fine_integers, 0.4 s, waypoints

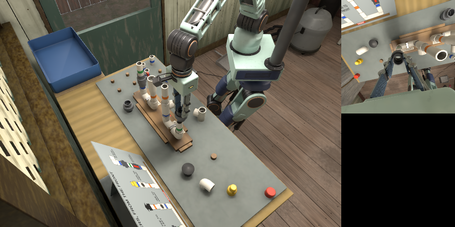R 347 445 239, -1 0 -100, 59 -81 -1, 34. Base. Camera 362 1001 926, 3 -61 -79, -100 -3 -1
34702,44547,23926,-29818,-9670,121,3370,0,0,0

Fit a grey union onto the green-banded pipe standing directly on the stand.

35185,44418,23826,-29835,-9695,-71,2463,-38,28,1
